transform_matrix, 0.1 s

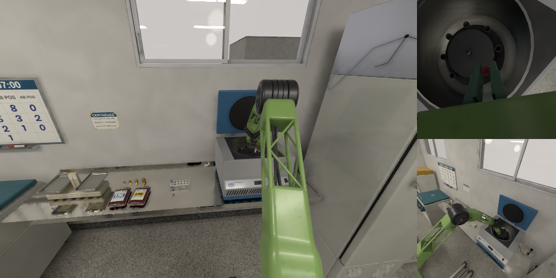R 992 -393 379, 40 -40 -82, -70 -71 0, 15. Base. Camera 30 177 951, 89 -18 -43, -20 -98 0
matrix: 0.582 -0.705 0.405 0.992 -0.578 -0.709 -0.404 -0.393 0.572 0.001 -0.820 0.379; gripper: 0.015
base: 0.000 0.000 0.000

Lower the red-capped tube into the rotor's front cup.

matrix: 0.582 -0.705 0.405 0.992 -0.578 -0.709 -0.404 -0.392 0.572 0.001 -0.820 0.375; gripper: 0.000
